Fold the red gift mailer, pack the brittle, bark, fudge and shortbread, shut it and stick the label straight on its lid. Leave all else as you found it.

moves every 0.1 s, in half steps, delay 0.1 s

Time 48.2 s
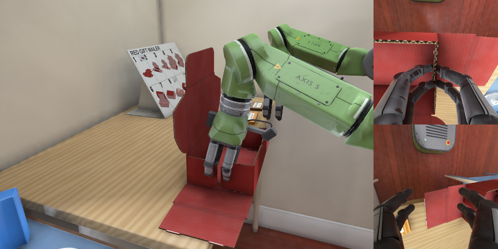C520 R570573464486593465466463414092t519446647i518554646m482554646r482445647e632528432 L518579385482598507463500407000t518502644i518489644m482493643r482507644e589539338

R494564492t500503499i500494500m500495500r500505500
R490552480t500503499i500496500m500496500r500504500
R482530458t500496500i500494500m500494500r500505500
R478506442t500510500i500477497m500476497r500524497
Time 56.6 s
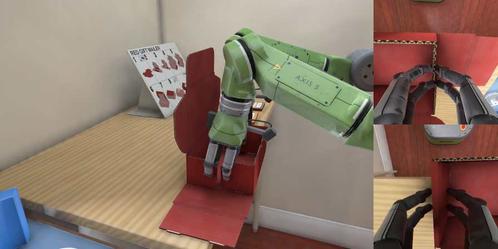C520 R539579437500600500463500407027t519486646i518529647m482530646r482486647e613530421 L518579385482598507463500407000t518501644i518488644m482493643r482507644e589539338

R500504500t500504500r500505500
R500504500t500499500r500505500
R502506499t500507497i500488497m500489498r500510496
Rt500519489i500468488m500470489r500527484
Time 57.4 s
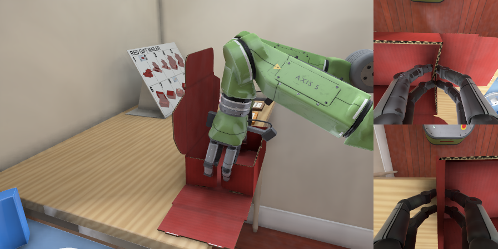C520 R539581437500600500463500407003t519497642i518516643m482516642r482497642e613531421 L518579385482598507463500407000t518501644i518488644m482493643r482507644e589539338

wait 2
R500502496t500513492i500480491m500482492r500520488
R500508496t500500499i500499500m500499500r500500499e498498501
R500510496t500499500i500501500m500501500r500499500e500496500 Le498504501
R501512497t500498500i500501500m500501500r500499500
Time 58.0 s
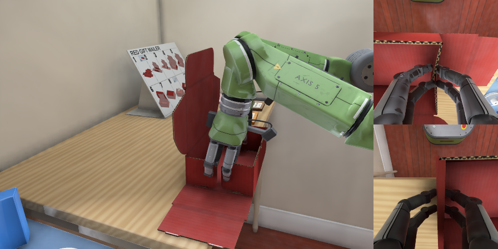C520 R539581437500600500463500407005t519496643i518517643m482517643r482496643e613531421 L518579384482598507463500407000t518501644i518488644m482493643r482507644e589539338

R501512497t500498500i500501500m500501500r500499500
R499504498i500502500m500502500r500498500
R499478492t500488501i500508501m500508501r500488501
R498454490t500484502i500508502m500509502r500483502
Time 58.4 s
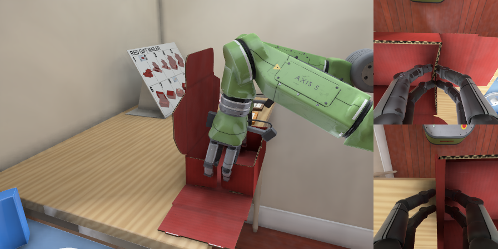C520 R539582437500600500463500407010t519493643i518519644m482519643r482493643e613531421 L518579384482598507463500407000t518501644i518488644m482493643r482507644e589539338

R499438492t499482503m500508503r500481503
R499434498t500492502i500502502m500503502r500491502
R502438504t500499501i500499501m500500501r500498501
R505448511i500498501m500497501
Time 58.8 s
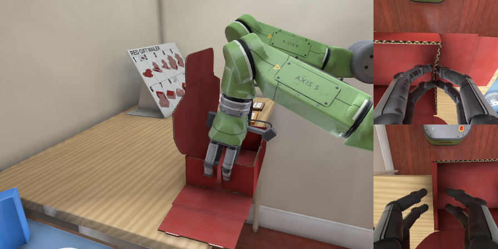C520 R538569436500600500463500407035t518476646i518526646m482528646r482476646e612525420 L518579384482598507463500407000t518501644i518488644m482493643r482507644e589539338

R510470520i500496500m500496500
R512494523m500495500
R507512517
R503522507i500499500m500498500
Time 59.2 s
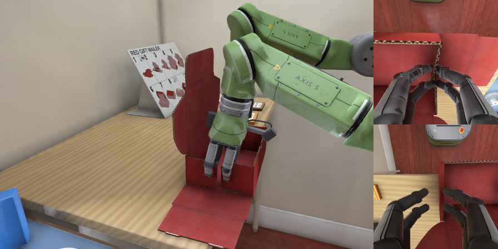C520 R540565440500600500463500407029t519478646i518523646m482523646r482478646e612522422 L518579384482598507463500407000t518501644i518488644m482493643r482507644e589539338

R501522502
R502520499
R503520501t500500501m500501502
Rm500502503
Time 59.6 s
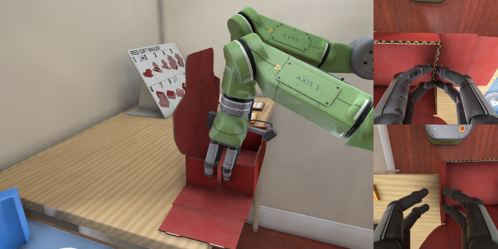C520 R539567440499600500463499407027t519478646i518521645m482520644r482478646e612523422 L518579384482598507463500407000t518501644i518488644m482493643r482507644e589539338

Ri500501501m500503503
Ri500501502m500504504
Lt500501500i500512495m500510495r500490495
Ri500502502m500505504 Li500504499m500504499r500496499
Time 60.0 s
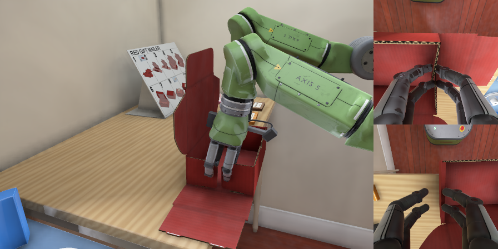C520 R539567440499600499463499407027t519478647i518521646m482520645r482478646e612524422 L518579384482598507463500407000t518501644i518488644m482493643r482507644e589539338

Rm500506504 Li500499500m500499500r500501500
R504520500 L498502501t500499499i500497501r500501500
Rm500507504 Lt500500499i500497500m500498500r500502500
L499500503t500501499i500497500m500498500r500502500
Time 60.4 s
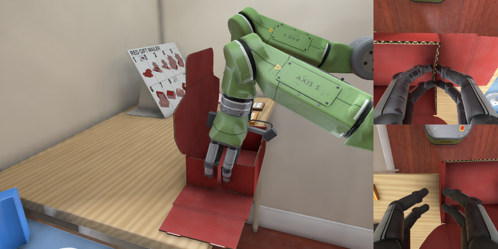C520 R539567440498600499463499407027t519478647i518521647m482520646r482478646e612524422 L518579384482598507463500407001t518504644i518487645m482492644r482509644e589539338

Ri500503501m500508504 Lt500508501i500493501m500493501r500506501
L501496502t500517502i500487502m500486502r500513502
R504518500m500509504 L500492500t500522502i500482502m500480502r500519502
R504506500i500503501 L499482503496500491500t500523501i500479501m500478501r500522501
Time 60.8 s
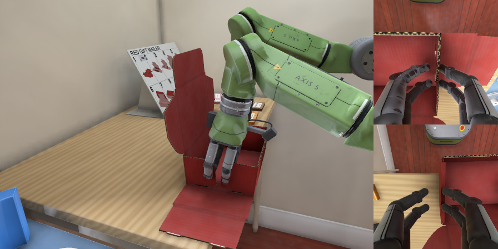C520 R539567440498600499463499407028t519478647i518522647m482520646r482478646e612524422 L518578384483598507463500407021t518515645i518478646m482483645r482517646e589539338

R504494500m500510504 L499468503495498483500t500521501i500479501m500478501r500522501
R504488498i500499500 L504442498498500484500t500516500i500483500m500483500r500517500
R502484495i500498499m500505501 L509422481503502486500t500510500i500491500m500490500r500510500
R498486479m500496498 L516426435512500486500i500498500m500496500
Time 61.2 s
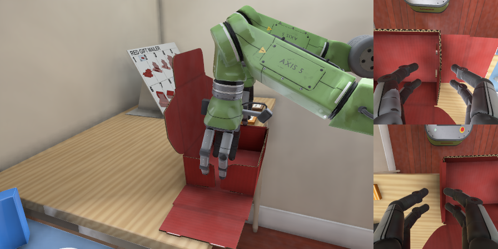C520 R539565441500600500463500407029t519478647i518524648m482528650r482478646e612522422 L518569384493600505463502407068t518540646i518455647m482459646r482541647e584533340

R493500468m500494497 L520448392520500485500i500502500
R495522474 L515478370521502483500i500503500
R496540486m500497499 L506502363521502483500
R498552496 L500530370526500480500
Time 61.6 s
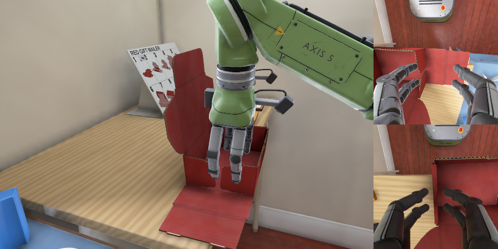C520 R538567436500600500463500407028t519478647i518522647m482523647r482478646e611523421 L521560362503598519463519409070t518542646i518456647m482457646r482543647e588525330

R501548502 L502546386531500481500
R501528502 L504534431521500487500
R503508501 L503510475
hold
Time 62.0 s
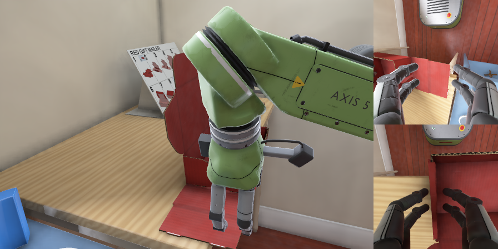C520 R538575435501600500463500407028t519478647i518522647m482522647r482478646e612528420 L521567343514592536466538414070t518543646i518457647m482457646r482543647e589525321

hold
hold
hold
L502500499
L504498498
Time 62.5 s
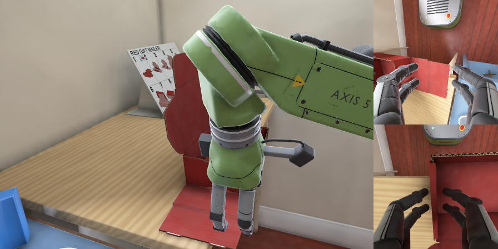C520 R538575436500600500463500407028t519478647i518522647m482522647r482478646e612528420 L522567343514593535466538414070t518543646i518457647m482457646r482543647e588525321

hold
hold
hold
Rt500504500i500497500m500497500r500502501 L502528499
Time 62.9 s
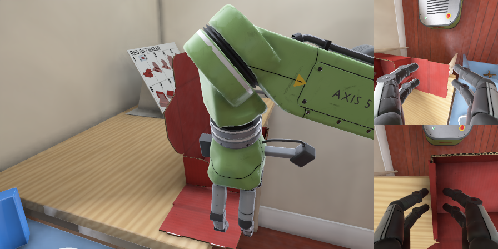C520 R538575436500600500463500407028t519478647i518522647m482522647r482478646e612528420 L522567343514593535466537414070t518543646i518457647m482457646r482543647e589525321

Rt500506500i500495500m500494500r500504501 L503558497500498500500e506530500
Rt500506500i500495500r500504500 L501572497
Rt500506500i500495500m500494500r500506500 L499570503
Rt500506500i500495500m500494500r500506500 L500564511
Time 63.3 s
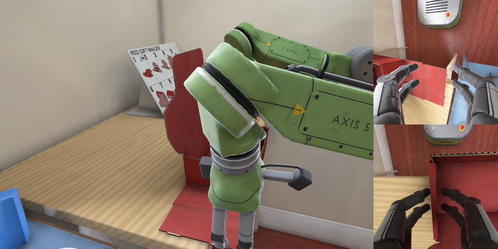C520 R538576436500600500463500407019t519483647i518518647m482518647r482481647e612529420 L522577343514593535467538413070t518543646i518457647m482457646r482543647e589530321

Rt500506500i500495500m500494500r500505500 L507552521
Rt500500499i500495500m500494500r500506500 L515528541
Ri500494500m500494500r500506500 L522504558
Ri500494500m500499500r500506500 L519478546497498503500
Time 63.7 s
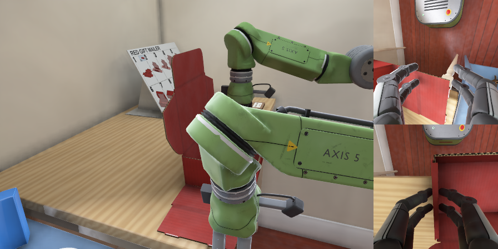C520 R538575436500600500463500407009t519488647i518513647m482512647r482487647e612529420 L523588348514593535467538413070t518543646i518457647m482457646r482543647e591536322

Ri500494499m500500499r500501499 L513458527493498505500
Rm500498499r500505498 L508444514496500510500r500495500
Rt500514494i500482491m500479490r500524489 L509436511500502515500r500492501
Rt500527486i500467478m500463477r500541475 L515426520503502518500r500491501
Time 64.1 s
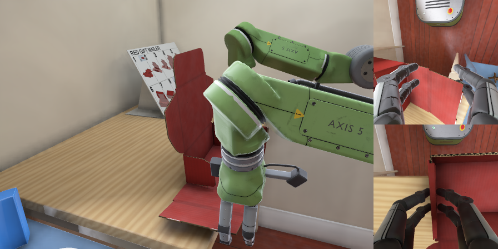C520 R538575436500600500463500407008t519484647i518508647m482510647r482485648e612528420 L525581354509594532466533412070t518543646i518457647m482457646r482549646e595534324

Rt500534479i500457465m500456465r500549462 L519416535504500520500r500492501
Re498498501 L525418550501500519500r500493500e525490503
Re498496501 L529426564499500518500r500494500e516496506
Rr500547463 L530440572494500511500e505490511
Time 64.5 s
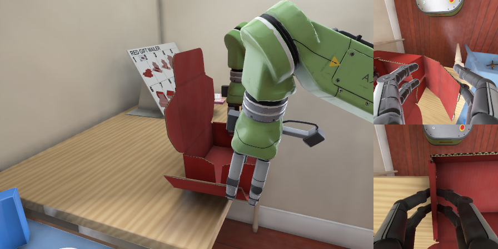C520 R538575436500600500463500407003t519488646i518506646m482507646r482488647e612528420 L529564361495594533462529412070t518543646i518457647m482457646r482543647e602532324

L530454576490498506500r500495500e493484518
L529468579489498505500r500496500e486488523
L529482579491498504500r500497500
L529492575491498504500
